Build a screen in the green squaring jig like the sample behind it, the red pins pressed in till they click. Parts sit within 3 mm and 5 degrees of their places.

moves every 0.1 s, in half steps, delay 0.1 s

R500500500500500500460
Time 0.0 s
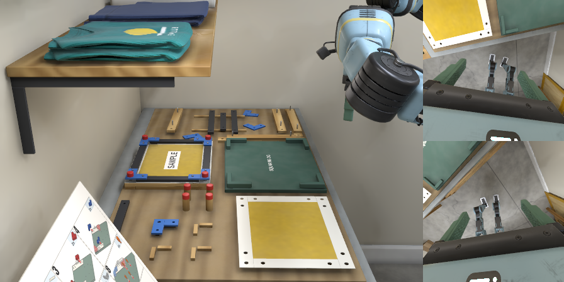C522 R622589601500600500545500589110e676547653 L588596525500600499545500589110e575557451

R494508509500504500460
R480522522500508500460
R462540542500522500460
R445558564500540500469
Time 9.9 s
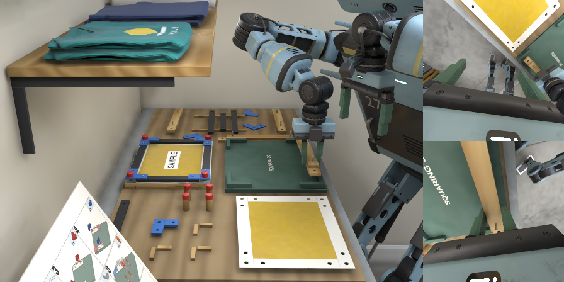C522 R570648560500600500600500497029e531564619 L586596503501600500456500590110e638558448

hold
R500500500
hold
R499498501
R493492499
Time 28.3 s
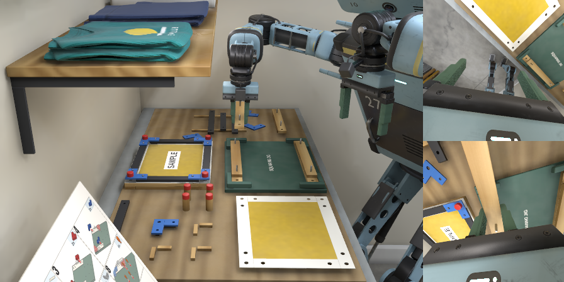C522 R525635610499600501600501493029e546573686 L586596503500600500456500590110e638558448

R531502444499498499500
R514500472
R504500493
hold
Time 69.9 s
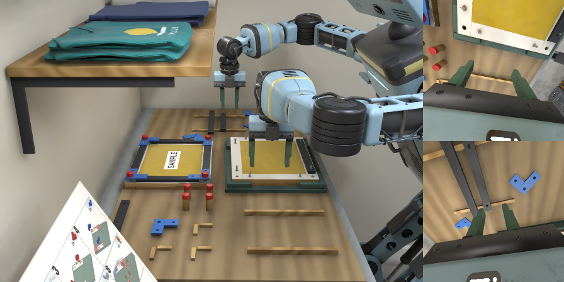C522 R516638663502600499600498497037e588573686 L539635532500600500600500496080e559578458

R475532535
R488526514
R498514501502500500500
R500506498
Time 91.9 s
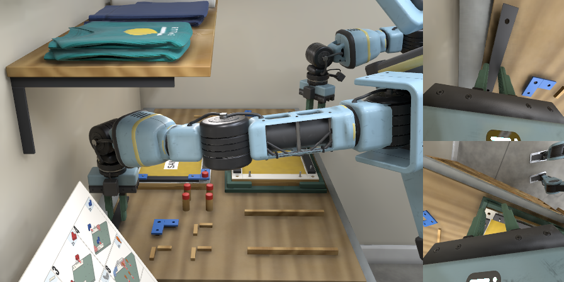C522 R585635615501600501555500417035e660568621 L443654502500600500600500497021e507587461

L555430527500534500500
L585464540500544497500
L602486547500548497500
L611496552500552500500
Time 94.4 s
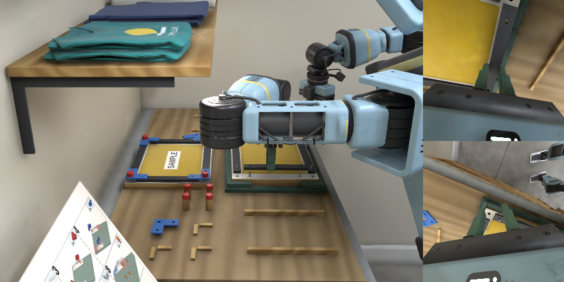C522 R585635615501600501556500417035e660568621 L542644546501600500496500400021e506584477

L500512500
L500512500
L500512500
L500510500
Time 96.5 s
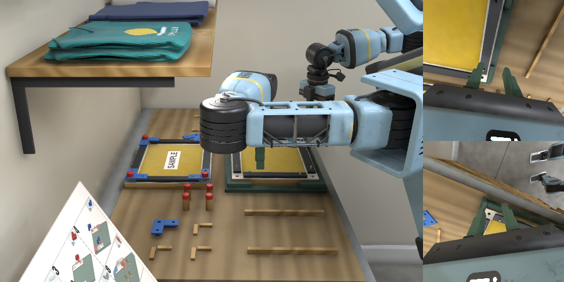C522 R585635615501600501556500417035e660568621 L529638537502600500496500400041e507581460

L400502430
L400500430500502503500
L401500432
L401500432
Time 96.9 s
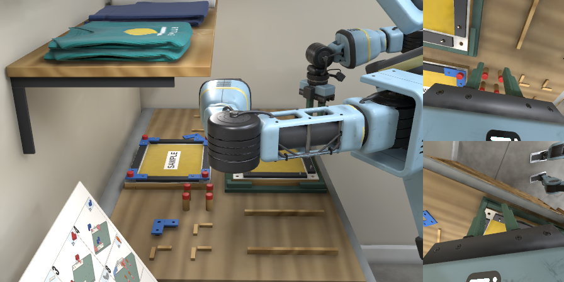C522 R585635615501600501555500417035e660568621 L507638522502600500495500400041e512582444

L400502430
L403504431
L406504434500500503500
L424514446
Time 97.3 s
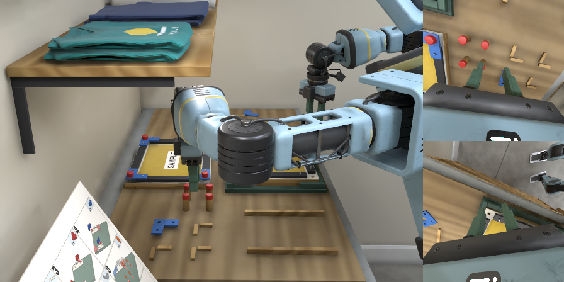C522 R585635615501600501555500417035e660568621 L485638507502600500495500400041e516582436

L449530462
L472530480
L489522494
L497512500
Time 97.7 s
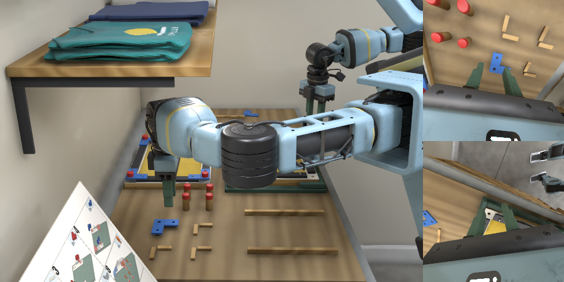C522 R585635615501600501555500417035e660568621 L475643500501600500495500400041e516582435

hold
hold
L505516496
L508532491500498500500
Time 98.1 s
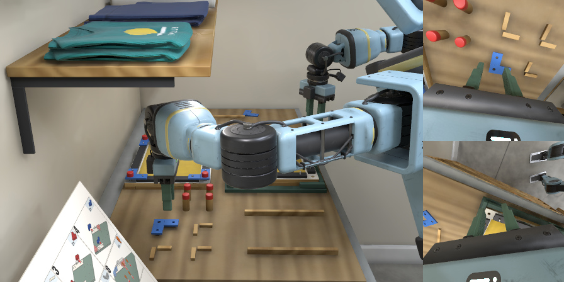C522 R585635615501600501555500417035e660568621 L475645500501600500495500400041e516583435

L506546492
L503550497500498500500
L502542499
L500526500
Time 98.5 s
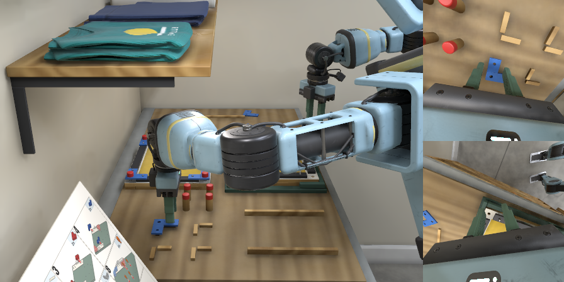C522 R585635615501600501556500417035e660568621 L477653499501600499496500400041e516583435

L500512500
hold
hold
L502500499500500500460
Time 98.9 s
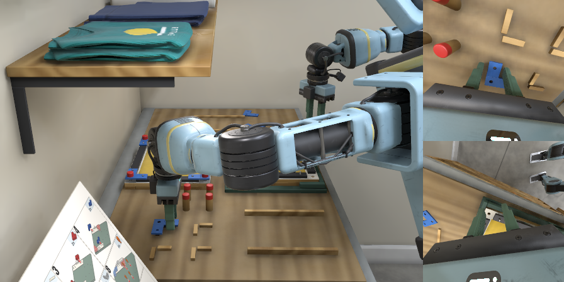C522 R585635615501600501556500417035e660568621 L477657499501600500497500400041e516584435

hold
hold
hold
R503500503 L500496500
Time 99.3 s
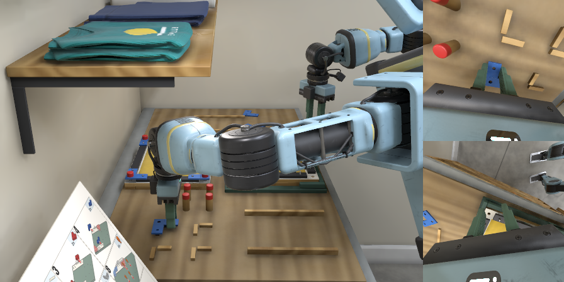C522 R585635615501600501556500417035e660568621 L477657498501600500497500400025e516584435

R518500511 L500480500
R538500525 L500458500
R566498549 L501428502
R589498563 L501408502
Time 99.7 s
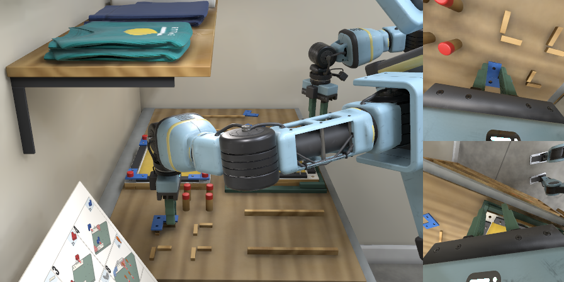C522 R591635619501600501556500417035e669568624 L477651498501600500497500400025e517583434

R599500568 L500420500
R594500566e591498517 L500446500
R574500552e572494509 L500474500
R549500535
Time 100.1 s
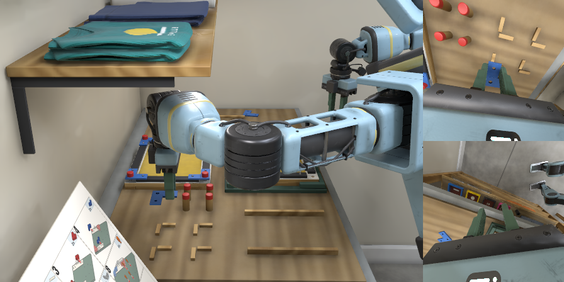C522 R612635633501600500555500417035e688568628 L477635499501600500497500400025e517581433

R524500516
hold
hold
hold
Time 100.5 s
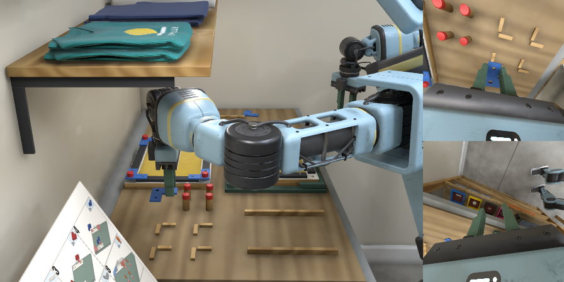C522 R616635636501600500556500417035e691568628 L477635498501600499497499400025e517581433

B500499502
B502496509
B504493519
B506489529
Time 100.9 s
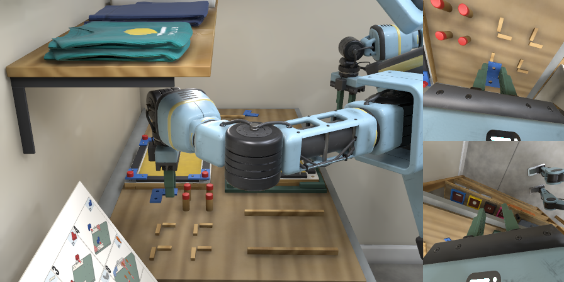C522 R614635636501600501557500418035e688568630 L477635496501600500498500400025e520581431

B508485538
B511481547
B513478555
B514476562
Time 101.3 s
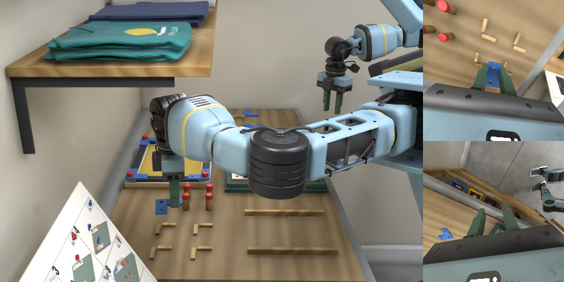C522 R600635638501600501567500426035e673568642 L482635482501600500511500401025e534581422

B515474568
B517472572
B518471576
B518470578
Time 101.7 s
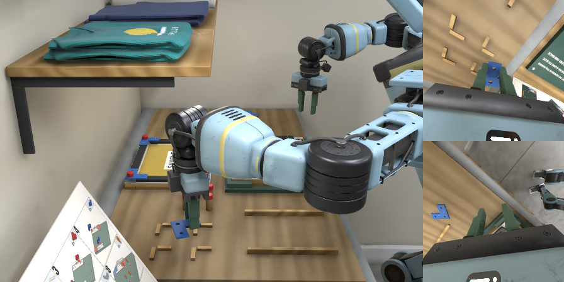C522 R580635637501600501579500439035e654568653 L492635462501600500529500404025e552581413

B518470579
B518470579
B518470578
B518471575
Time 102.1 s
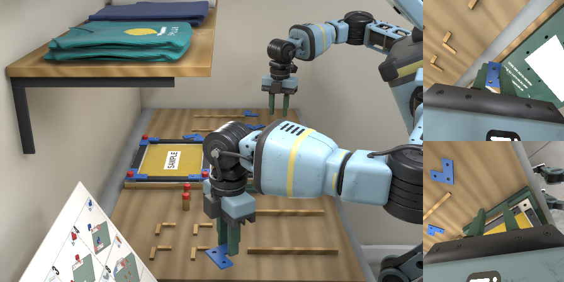C522 R554635630501600501592500460035e622568664 L511635439501600500551500414025e580581406

B517473571
B515475566
B513477559
B511479552
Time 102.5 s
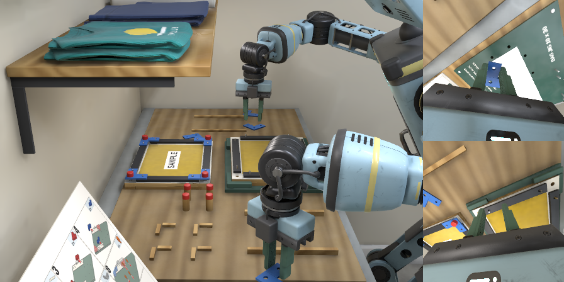C522 R531635618501600501599500483035e585568666 L535635422501600500570500429025e612581407

B510483544
B508486535
B505490526
B503494516
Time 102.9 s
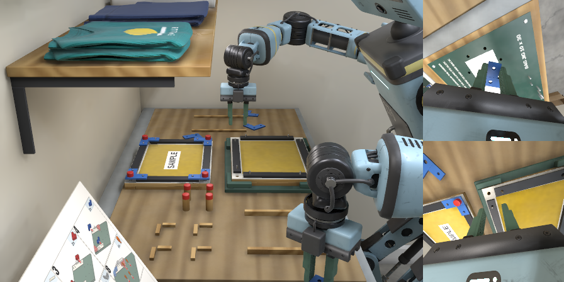C522 R521635610500600501600500494035e572568664 L547635416501600500578500437025e624581409

B501498507
hold
hold
hold
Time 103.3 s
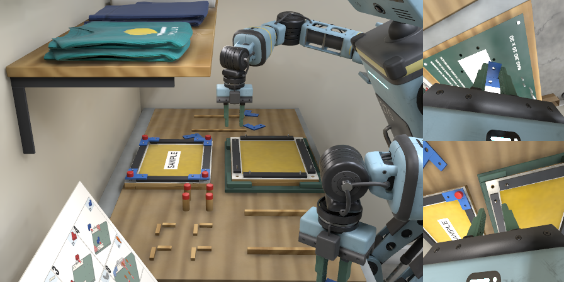C522 R518635607500600501600500498035e568568663 L551635414501600500580499440025e627581410

hold
L495500521
L488502547500498500500
L482502582500492500500
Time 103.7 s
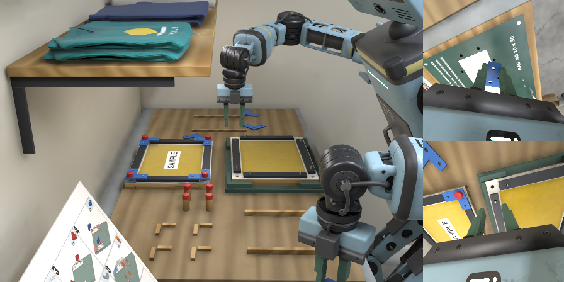C522 R518635607500600501600500497035e568568663 L550635416501600500580500440025e627581410

L475502609500488500500
L471502625500486500500
L470502629500482500500
L470504629502482500500
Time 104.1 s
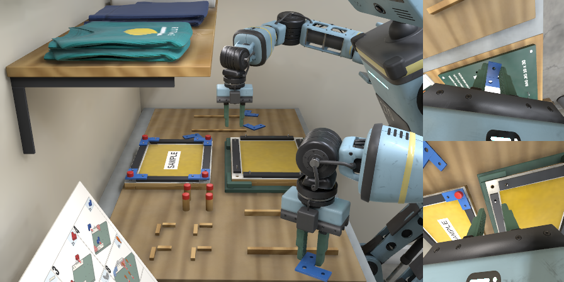C522 R518635607500600501600500497035e568568663 L545636441501600500585499448025e614583412

L468504628502482500500e415502528
L468504630500482500500
L470500631500480500500
L472502629500480500500
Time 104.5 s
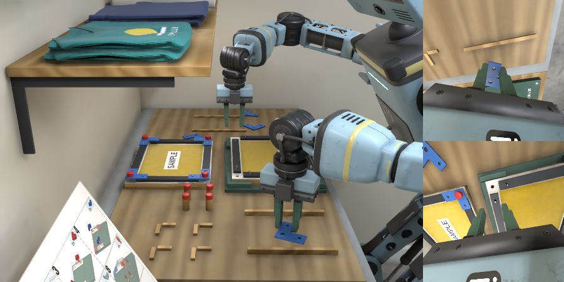C522 R518635607500600501600500498035e568568664 L539637466501600500591499458025e599584417

L470504627500482500500
L470504629502482500500
L470504629502482500500e413506585
L470504629500482500500e420500591
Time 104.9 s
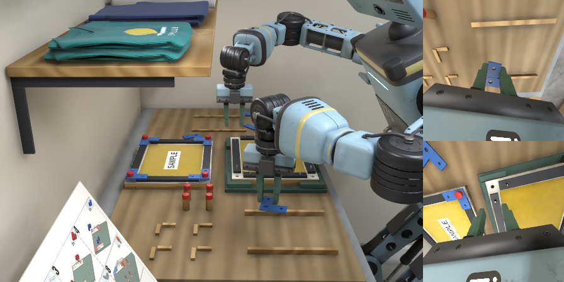C522 R518635607500600501600500498035e568568664 L533638494501600500596499472025e578587432

L472502629500482500500e426500599
L472504629500482502500e435506603
L472504629501482502500e441504613
L471504631502482500500e453502614
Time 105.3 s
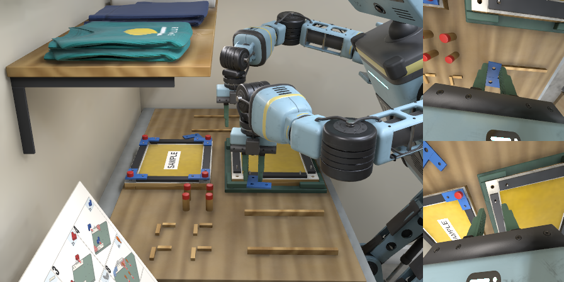C522 R518635607500600501600500497035e568568663 L526639526501600500599499487025e558587460

L473504625500484500500e462500618
L478512606e477504599
L483522578501498502500e487510575
L489522543501498502500
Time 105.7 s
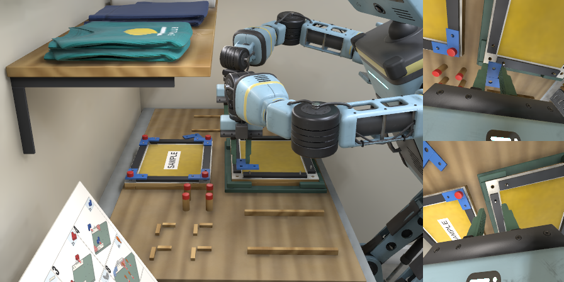C522 R518635608500600501600500497035e568568663 L521641551501600500600499496025e552588483

L496520516
hold
hold
L499500498
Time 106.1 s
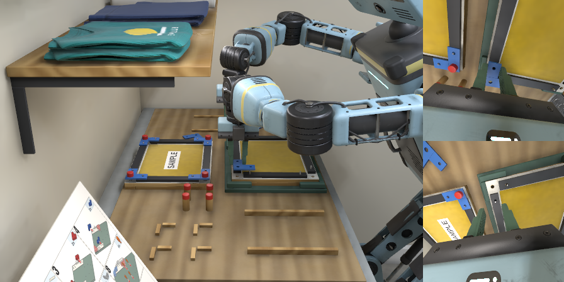C522 R518635607500600501600500498035e568568663 L520644555500600501600500497025e552589485

hold
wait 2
L500502500
L500506502
L500510502502500500500
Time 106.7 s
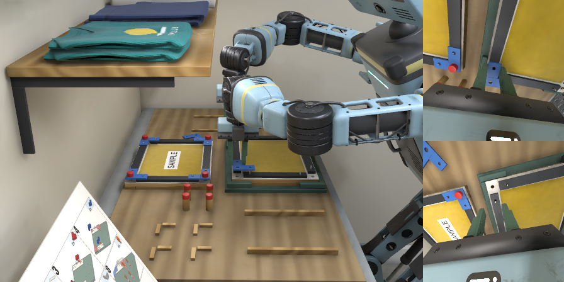C522 R518635607500600501600500498035e568568663 L519645555500600501600500497025e552590485

L500512502
L500512500
L500512500
L500510500
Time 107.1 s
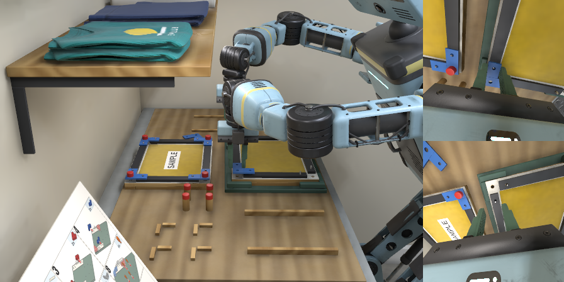C522 R518635607500600501600500497035e568568663 L519647555500600501600500497025e552591484

L500508500
hold
hold
R500500500500500500507 L500502500500500500515
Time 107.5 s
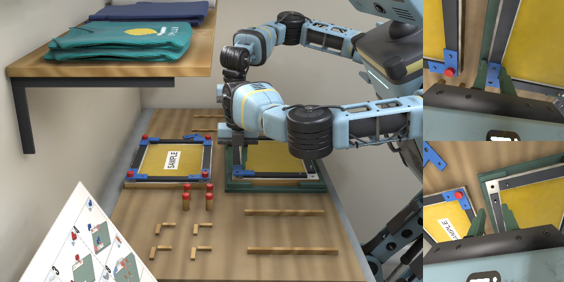C522 R518635607500600501600500497035e568568663 L519648555500600501600500497025e552592485

hold
hold
hold
R501500504 L500496500
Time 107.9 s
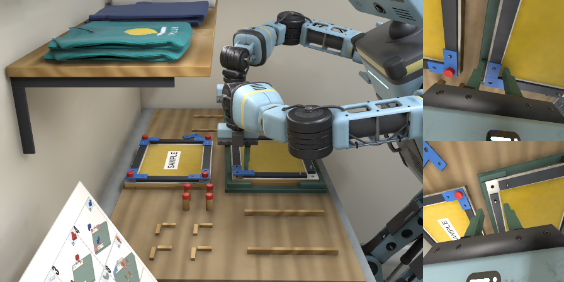C522 R518635607500600501600500498042e568568663 L519648555500600501600500497040e552592485

R509502521500506500500 L500486500
R520502542500514500500 L500472500
R534502572500528500500 L500456500
R544504596500542500500 L500446500
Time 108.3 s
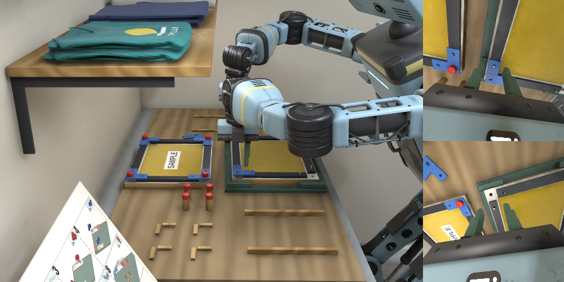C522 R521635614500600501599500490042e571568668 L519644555500600501600500497040e552591484

R549506609500550500500 L500454500
R552506614500552500500e588508578 L500470500
R554504614500552500500e594508571 L500488500
R554504614500552498500 L500496500
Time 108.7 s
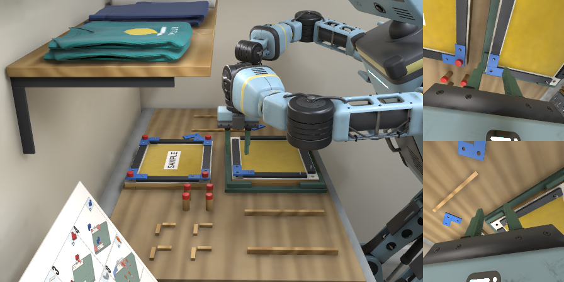C522 R533636638500600501589500454042e587570685 L519636555500600501600500497040e552586484

R554508614500552498500
R550516605500548500500
R536532577502532500500
R521544547502516499500
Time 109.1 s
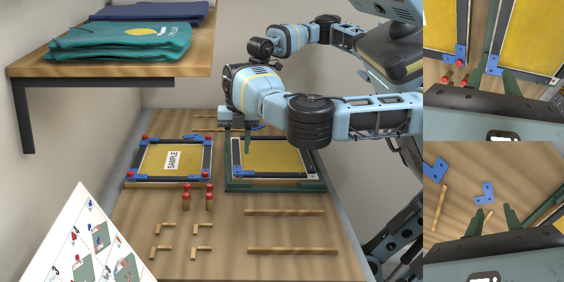C522 R544639661500600500566500425042e609575697 L519635555500600501600500497040e552586484

R509536521500506498500
R500522506
R500510500
hold
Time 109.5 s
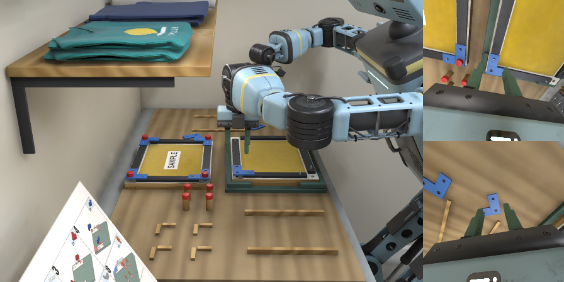C522 R546646665501600501563500422042e613578699 L519636555500600501600500497040e552586484

hold
R500502500
R500518500
R500534500
R500546500
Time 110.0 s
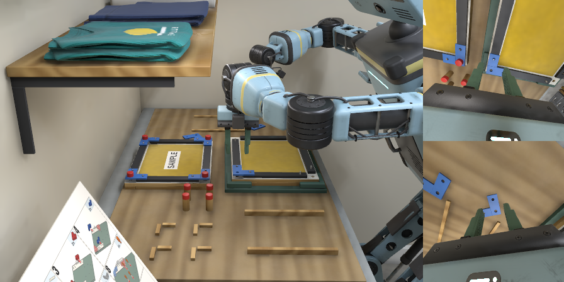C522 R546649665501600501563500422042e612579699 L519635555500600501600500497040e552586484

R500548502
R500540502e490502498
R498526500
R498512500
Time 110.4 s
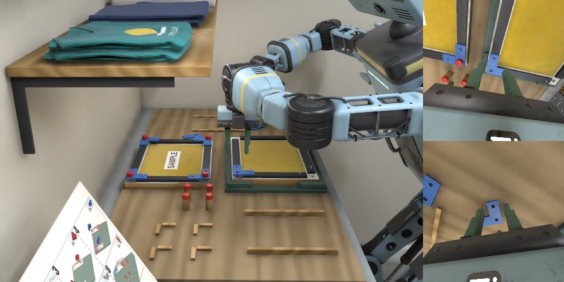C522 R546657665501600501563500422042e611580698 L519636555500600501600500497040e552586484

hold
hold
hold
R500500500500500500460
R500500500500500500460
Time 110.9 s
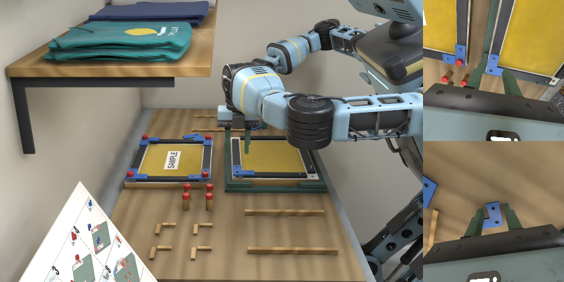C522 R546659665501600501563500422042e610580698 L519635555500600501600500497040e552586484

R500500500500500500464
hold
hold
hold
R500488500
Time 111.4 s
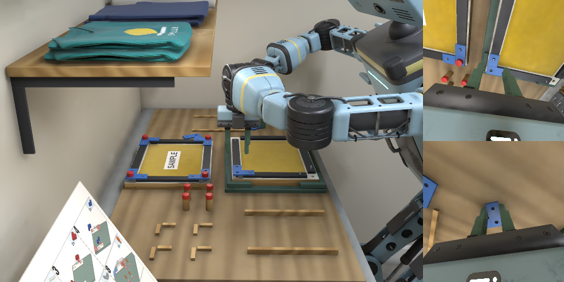C522 R546659665501600501563500422025e610580698 L519636555500600501600500497040e552586484

R500470500
R500448498500490500500
R503428497500472500500
R506424483500448500500
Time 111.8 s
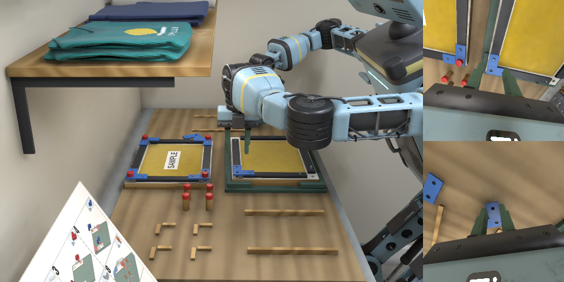C522 R546651665501600501567500426025e613578699 L519636555500600501600500497040e552586484

R515440465500426500500
R521462448502412499500e492486498
R524482436502408499500e485486494
R526496430500408500500e479490493
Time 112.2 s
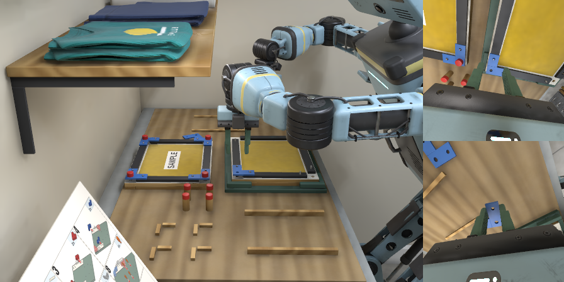C522 R549639656500600502597500475025e612575698 L519635555500600501600500497040e552585484

R528502429498408500500e480494491
R528500431500408500500e474492487
R528500431500408500500e468488486
R530500431500408498500
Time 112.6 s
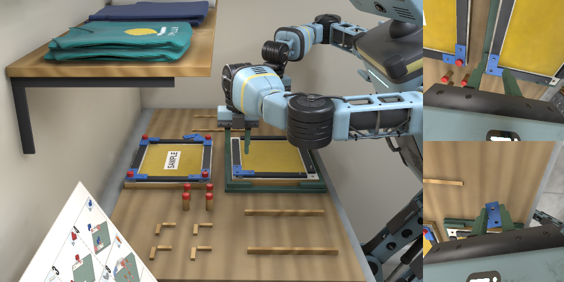C522 R555639641499600502590500543025e606574696 L519636555500600501600500497040e552586484

R528500431500408498500
R528502431500408500500
R526502430498408500500e455484474
R525508432498420500500
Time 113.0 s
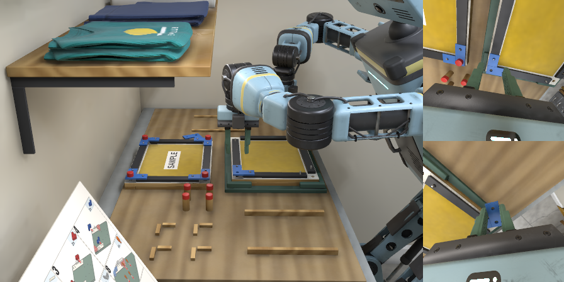C522 R560639628499600502549499587025e599572692 L519635555500600501600500497040e552586484

R523516440500442500500
R517522457500466500500
R509520480
R503514495500498500500
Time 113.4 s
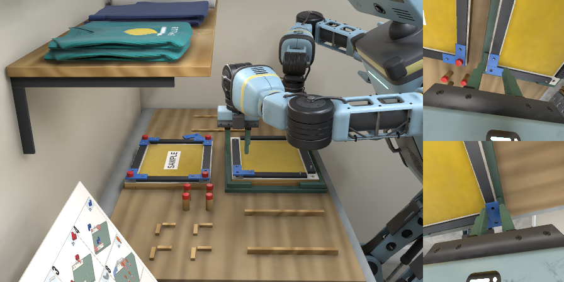C522 R565643614499600501504499600025e588571685 L519636555500600501600500497040e552586484

R500506498500500500500
hold
L500500500
hold
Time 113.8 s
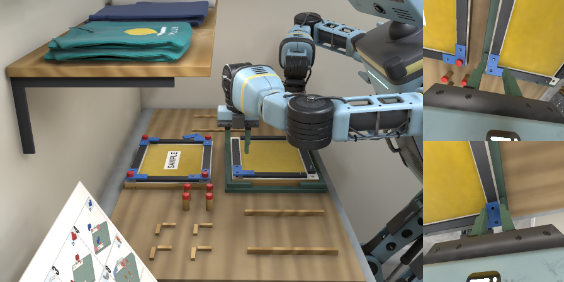C522 R565644614499600501503499600025e587572685 L519636555500600501600500497040e552586484

R500502502
R499506504500500498500
R498508501
R498510500
R500512500
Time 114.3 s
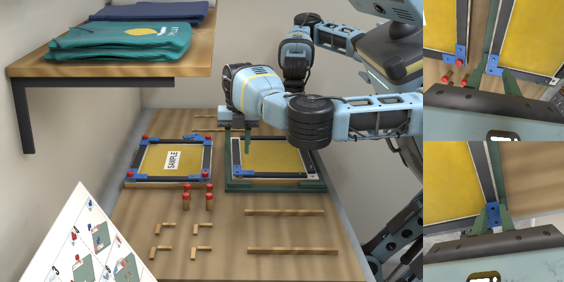C522 R565645614500600501503499600025e587572685 L519636555500600501600500497040e552586484

R500512500
R499510498
hold
hold
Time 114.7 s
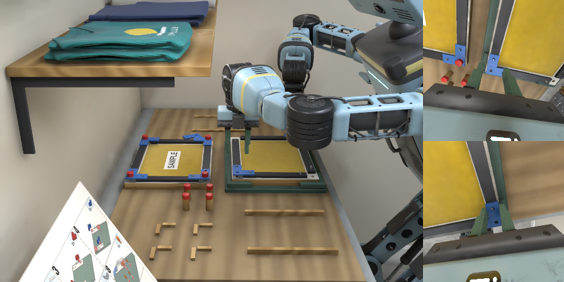C522 R565648614500600501503499600025e587573685 L519636555500600501600500497040e552586485

R500500500500500500517
hold
hold
hold
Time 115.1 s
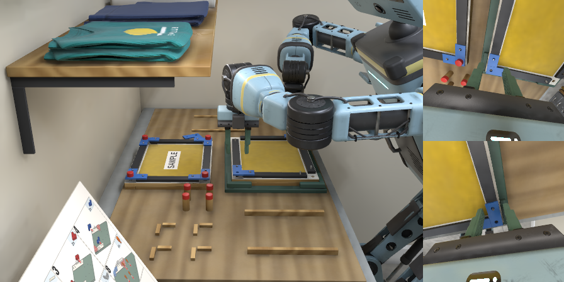C522 R565648614500600501503499600042e586573684 L519636555500600501600500497040e552586485

hold
R499486504
R498464510
R488454538500512500500
R476458579500530500500e570492542
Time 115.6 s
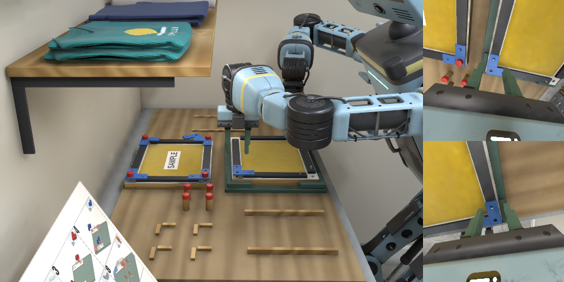C522 R564643616500600501504499600042e591572687 L519636555500600501600500497040e552586484

R467470609500550500500e590500551
R463488623500568500500 Le500496498
R462498629500576500500
R459498630500578500500
